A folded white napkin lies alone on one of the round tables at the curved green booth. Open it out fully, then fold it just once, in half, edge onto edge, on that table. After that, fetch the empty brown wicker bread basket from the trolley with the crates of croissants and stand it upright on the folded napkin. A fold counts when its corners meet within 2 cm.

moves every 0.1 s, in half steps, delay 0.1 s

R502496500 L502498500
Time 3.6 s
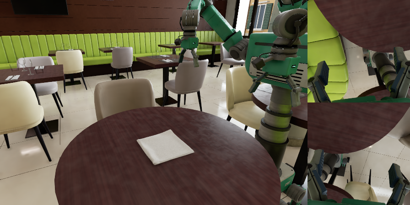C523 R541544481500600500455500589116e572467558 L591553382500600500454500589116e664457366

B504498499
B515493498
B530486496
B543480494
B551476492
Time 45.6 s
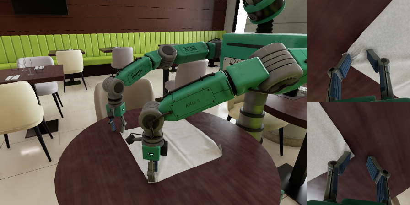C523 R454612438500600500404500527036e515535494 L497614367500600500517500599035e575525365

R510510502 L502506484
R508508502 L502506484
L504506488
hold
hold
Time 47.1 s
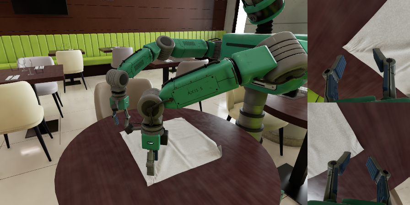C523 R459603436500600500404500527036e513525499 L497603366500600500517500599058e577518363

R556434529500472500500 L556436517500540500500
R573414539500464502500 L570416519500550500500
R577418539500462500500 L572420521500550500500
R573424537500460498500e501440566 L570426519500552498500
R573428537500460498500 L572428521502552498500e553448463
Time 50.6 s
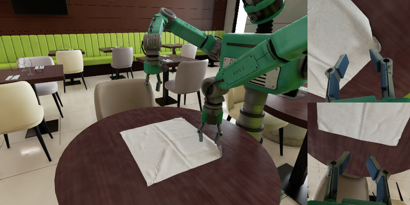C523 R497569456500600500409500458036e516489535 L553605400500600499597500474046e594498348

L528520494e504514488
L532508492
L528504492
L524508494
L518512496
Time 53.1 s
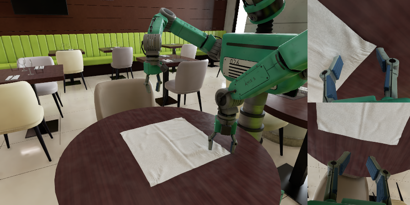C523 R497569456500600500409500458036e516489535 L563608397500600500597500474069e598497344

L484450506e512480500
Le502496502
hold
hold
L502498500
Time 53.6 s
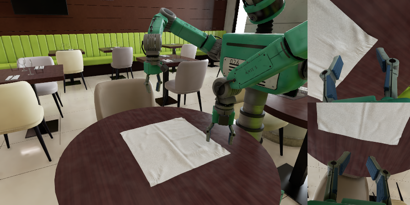C523 R497569456500600500409500458036e516489535 L561602398500600500597500474069e600494344

hold
L502498498
L502500498
hold
hold
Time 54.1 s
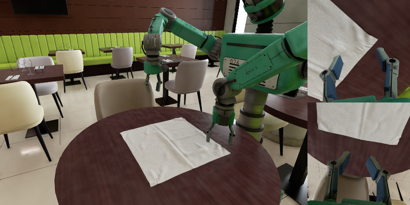C523 R497569456500600500409500458036e516489535 L561602398500600500597500474069e600494344

hold
R502522498 L482498488500486500466
R502546498 L464500475500472500500
R502560496e484534484 L454502469500464500500
R502558496e484536484 L454502469500464500500
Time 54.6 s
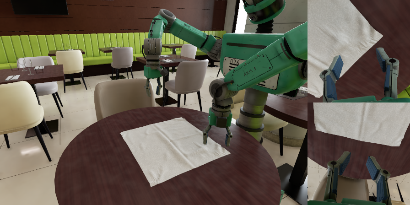C523 R497577456500600500409500458036e514493534 L555603394500600501599500490069e599496344

R502558496e486534482 L454500469498464500500
R502556496500498500500e486534482 L454500469498464500500
R502558496e488532480 L454500469500464500500
R502556496e488532480 L454502469500466502500
R502556496 L454502471500466502500
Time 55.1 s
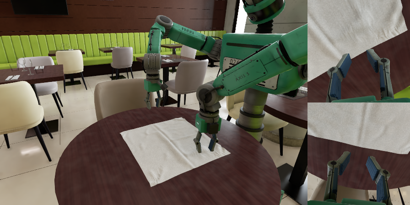C523 R497592454500600500410500457036e511500529 L542604385501600500598499521035e597499344

R502554498 L458502473500466502500e486522502
R502552498 L464508475500470500500
R504548498 L472514478500476500500
R504548498 L482526488498486500500
R502548500 L492536496
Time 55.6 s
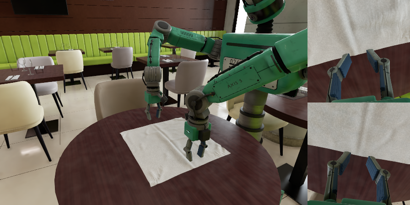C523 R497606454500600500410500457036e509507525 L533607380501600501590499543035e594504345

R502538500 L498534500
R502526502e494526494 L500526500500500502500
R502518502 L502516500
R502514502 L504512500
hold
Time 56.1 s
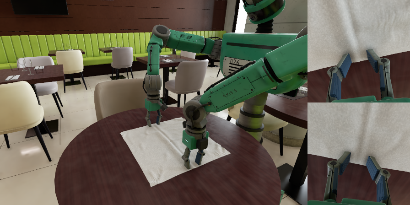C523 R497614454500600500410500457036e508512523 L533614379500600500590500544035e591507346

R502504500500498500497 L504504500
hold
hold
hold
hold
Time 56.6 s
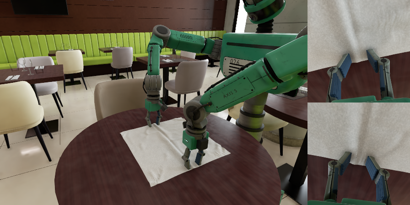C523 R497614453500600500410500456033e508512523 L533614379500600500590500544035e591507346

hold
R502504502500500500490 L502504500500500500490
R502504502500500500490 L502504500500500500490
R502502502500500500490 L504504500500500500490
R500502502500500500490 L504504500500500500490
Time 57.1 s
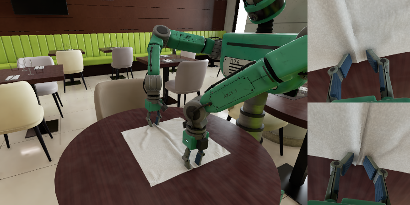C523 R497614453500600500410500456023e508512523 L533614379500600500590500544025e591507346

R500504500500500500490 L502504500500500500490
L502504500500500498490
L502504500500500498490
L502504500500500500492
R502502502 L504504502500500500493
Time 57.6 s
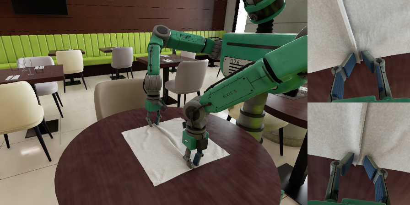C523 R497614453500600500410500456015e508512523 L533614379500600500590500544005e591507346

R502502502500500500492 L504502502500500500495
R502502502500500500493
hold
R502500502500500500495
hold
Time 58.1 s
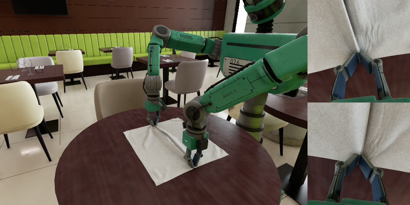C523 R497614453500600500410500456000e508512523 L533614379500600500590500544003e591507346

hold
hold
hold
hold
R502492502500500500530 L504494500500500500527
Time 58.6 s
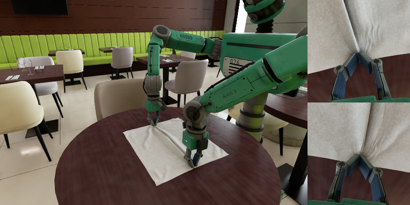C523 R497614453500600500410500456000e508512523 L533614379500600500590500544003e591507346

R502484502 L504486500e504504494
R500484500 L502486500
R502490500
R502500500 L502500502
R502506500 L502504502
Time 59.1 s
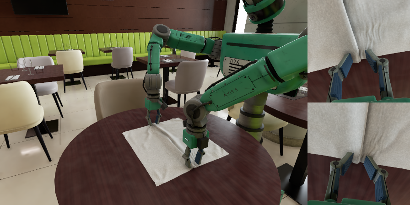C523 R497613454500600500410500456030e509511523 L533613379500600500590500544030e592507346

R502508500 L502508500
R502506502 L502506500
R502502502 L502504500
hold
hold
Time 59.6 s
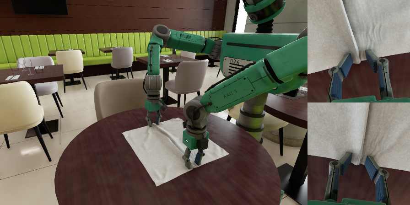C523 R497614453500600500410500456030e508512523 L533614379500600500590500544030e591508346

R502502500500500500490 L502504500500500500490
R502502500500500500490 L502504500500500500490
R502502502500500500490 L502504500500500500490
hold
R500502502500500500490
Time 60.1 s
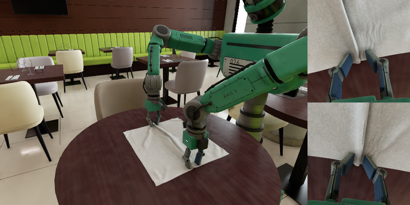C523 R497614453500600500410500456020e508512523 L533614379500600500590500544021e591508346

R500502500500500500490 L502502500500500500490
R500502500500500500490 L502502500500500500490
L502502500500500500495
L502502500500502500495
R502500502500500500494
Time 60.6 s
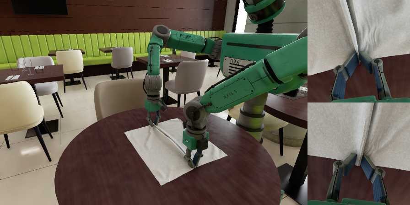C523 R497614453500600500410500456010e508512523 L533614379500600500590500544004e591508346

R502500502500500500495
R502500502500500500495
R502500502500500500495
hold
R500500502
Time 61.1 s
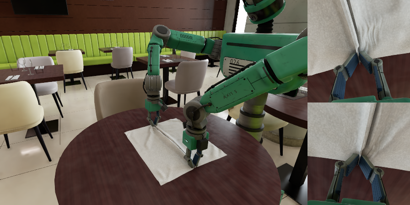C523 R497614453500600500410500456004e508512523 L533614379500600500590500543004e591508346

hold
hold
hold
hold
hold
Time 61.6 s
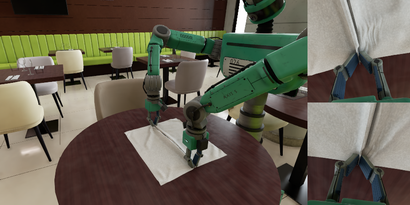C523 R497614453500600500410500456004e508512523 L533614379500600500590500543004e591508346

hold
hold
hold
hold
hold
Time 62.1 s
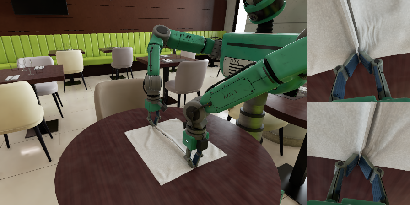C523 R497614453500600500410500456004e508512523 L533614379500600500590500543004e591508346

hold
hold
hold
hold
hold
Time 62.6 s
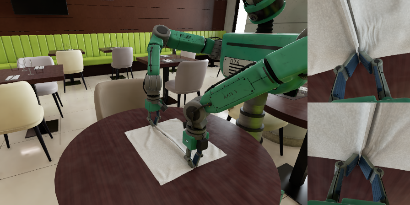C523 R497614453500600500410500456004e508512523 L533614379500600500590500543004e591508346

hold
hold
hold
hold
hold
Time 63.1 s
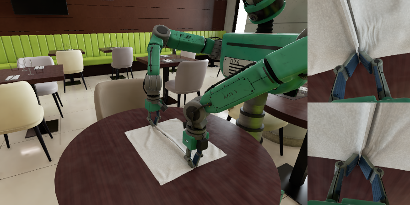C523 R497614453500600500410500456004e508512523 L533614379500600500590500543004e591508346

hold
hold
hold
hold
hold
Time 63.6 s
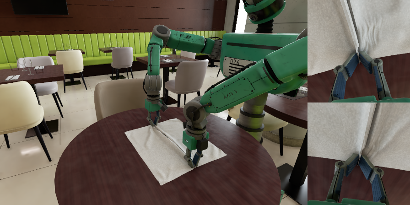C523 R497614453500600500410500456004e508512523 L533614379500600500590500543004e591508346

hold
hold
hold
hold
hold
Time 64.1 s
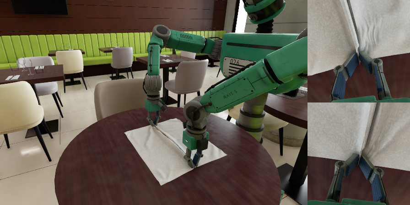C523 R497614453500600500410500456004e508512523 L533614379500600500590500543004e591508346

hold
hold
hold
hold
hold
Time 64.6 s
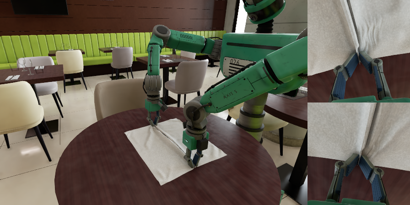C523 R497614453500600500410500456004e508512523 L533614379500600500590500543004e591508346

hold
hold
R496492500500500500517 L506494502500500500511
R492488498 L508488504
R490488496 L508488504
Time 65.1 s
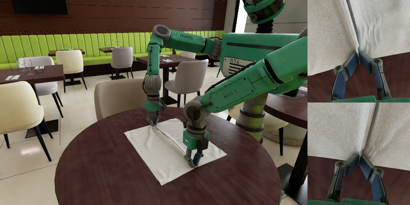C523 R496613453500600500410500456009e508511523 L533614380500600500590500543005e592507346

R492492496 L508494504
R496498496 L506500502
R500504498 L504504502
R502506500 L502506500
R502506502 L502504500
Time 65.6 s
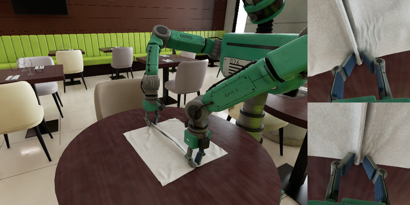C523 R495614452500600500410500456021e508512522 L534614380500600500590500543015e592507346

L502502500
hold
hold
R502502502500500500490 L502502500500500500492
R502502502500500500490 L502502500500500500492
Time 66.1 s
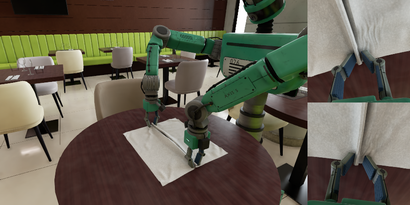C523 R495614452500600500410500456021e508512522 L534614380500600500590500543015e592507346

R502502502500500500490 L502502500500500500492
hold
R502500502500500500494
R502500502500500500494
hold
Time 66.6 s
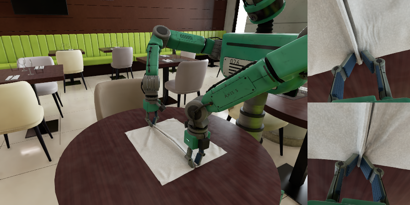C523 R495614453500600500410500456004e508512522 L534614380500600500590500543011e592507346

L504502500500500500494
hold
hold
hold
hold
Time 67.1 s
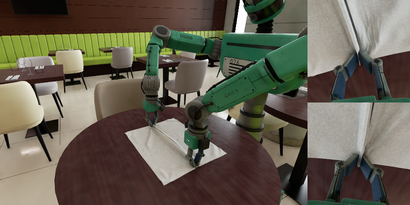C523 R495614452500600500410500456004e508512522 L534614380500600500590500543004e592507346

hold
hold
hold
hold
hold
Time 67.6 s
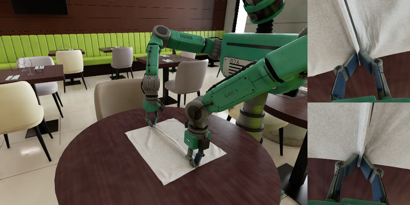C523 R495614452500600500410500456004e508512522 L534614380500600500590500543004e592507346

hold
hold
hold
hold
hold
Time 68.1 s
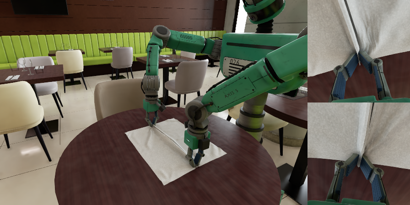C523 R495614453500600500410500456004e508512522 L534614380500600500590500543004e592507346

hold
hold
hold
hold
hold
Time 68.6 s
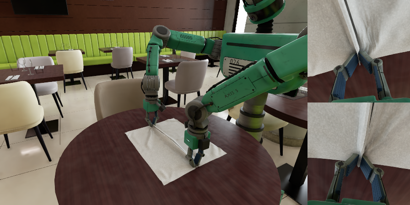C523 R495614453500600500410500456004e508512522 L534614380500600500590500543004e592507346

hold
hold
hold
hold
hold
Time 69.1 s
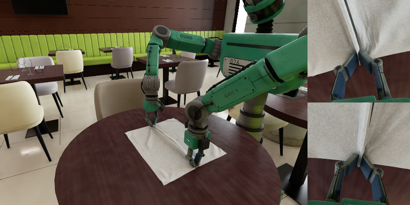C523 R495614453500600500410500456004e508512522 L534614380500600500590500543004e592507346

hold
hold
hold
hold
hold
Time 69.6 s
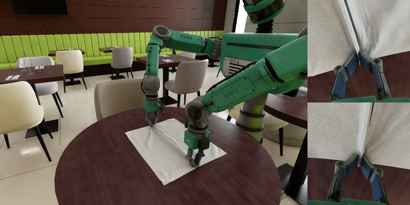C523 R495614453500600500410500456004e508512522 L534614380500600500590500543004e592507346

hold
hold
hold
hold
hold
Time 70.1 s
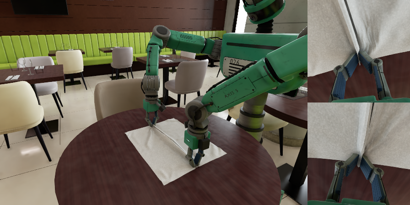C523 R495614453500600500410500456004e508512522 L534614380500600500590500543004e592507346

hold
hold
hold
hold
hold
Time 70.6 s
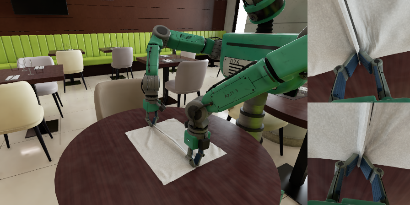C523 R495614453500600500410500456004e508512522 L534614380500600500590500543004e592507346

hold
hold
hold
hold
hold
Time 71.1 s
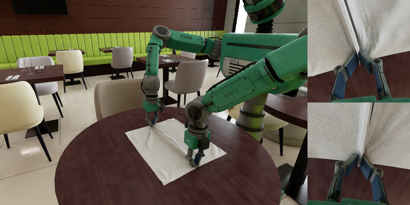C523 R495614453500600500410500456004e508512522 L534614380500600500590500543004e592507346

R494476498500502500500e500500502 L488478494
R488454494e502490506 L474454488
R484438490e504482506 L464438485
R484436490500502500500e504482500 L466436485500502500500
R476436488e504484496 L462436481
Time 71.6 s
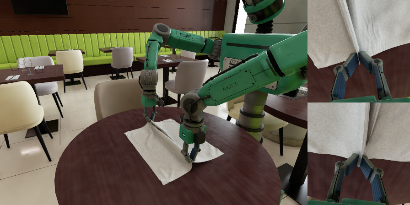C523 R492604451500600500410500457004e509508524 L528604377500600500590500543004e593504346

R466434485e504488490 L454434479
R454432479e506490482 L446432475
R444432473e506498472 L442432473
R438430469e505504462 L438430471
R438432471e505508456 L436430471
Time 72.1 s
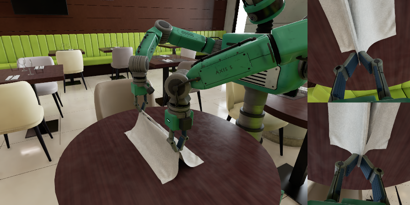C523 R479587445500600500409500458004e511505520 L514587371500600500591500543004e591503349

R438430471e507510450 L436430469
R436430471 L438432471
R436432471 L438432471
R442436473500502502500 L442434473
R464458483 L464458483
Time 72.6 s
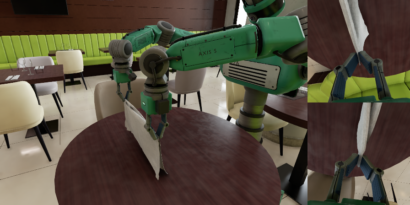C523 R462570437501600500409501458004e514507505 L497570363500600501591499542004e582506360

R488482494 L490482494
hold
hold
hold
hold
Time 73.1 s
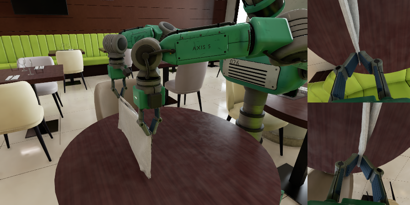C523 R460568436500600500409500458004e514508503 L495568362500600500591500542004e580507362

hold
R504498504 L506496502
hold
hold
hold
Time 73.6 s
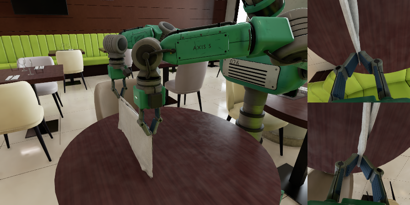C523 R460568436500600500409500458004e514508503 L495568362500600500590500543004e581506362

hold
hold
hold
hold
hold
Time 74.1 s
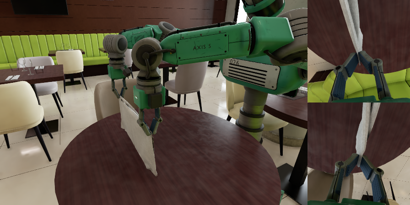C523 R460568436500600500409500458004e514508503 L495568362500600500590500543004e581506362

R504496502
hold
hold
hold
hold
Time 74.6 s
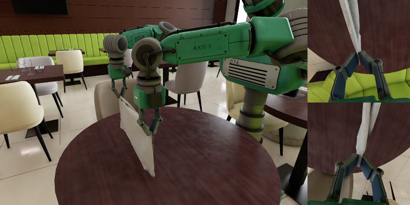C523 R460568436500600500409500458004e514508503 L495568362500600500591500543004e581506362

hold
hold
hold
hold
hold
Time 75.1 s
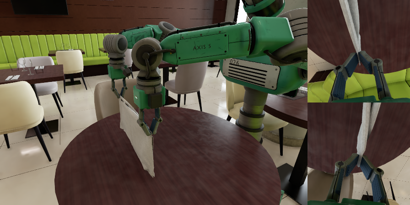C523 R460568436500600500409500458004e514508503 L495568362500600500591500543004e581506362

R526512512498500506500 L526512512498500504500
R548530523496500510500 L548530521496500508500
R564538531494498510500e485476572 L564538529494500512500e547472443
R564538529494500510500e491484564 L564538529494500512500
R562544529492500514500e495482556 L562546529494500516500
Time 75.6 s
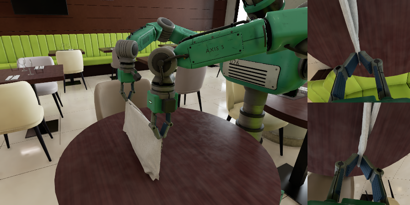C523 R471576441493600497410492458004e512501518 L506576367493600496590508542004e590499351

R564548529490500520500e501476550 L564550529492500518500
R568550531490500520500e503480540 L568550531490502520500
R570550531490500520500e504482528 L566550533490502520500
R566552531490500518500 L566552531492500518500
R566552531490500518500 L566552531492500518500
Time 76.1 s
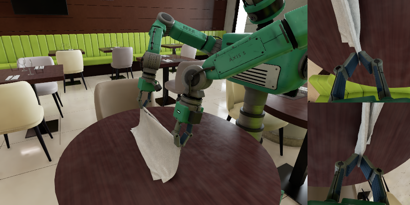C523 R487590449475596488413472460004e514495528 L522590374476596489587527541004e599491348

R566552531492500518500e504492496 L566552531490500518500e494480522
R568550531492500518500e498504492 L568552531490500518500e488494518
R566552531492500518500e492520492 L566552531492500518500e484514506
R564550529490500518500 L564550531492500518500e482534492
R554542523492500514500 L552542525492500516500e482544488
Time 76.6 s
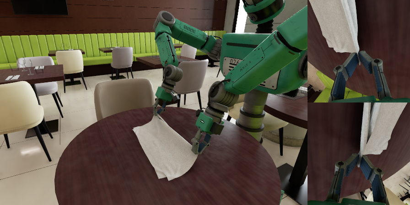C523 R504604457460590482419456462004e513496527 L539604382461590481582544537004e596490350

R540532517494500512500 L538532519494498514500e484542488
R530524514494500510500 L530524514496498510500
R524518512496500508500 L524520512498500508500
R516510508498500504500 L514510508
hold
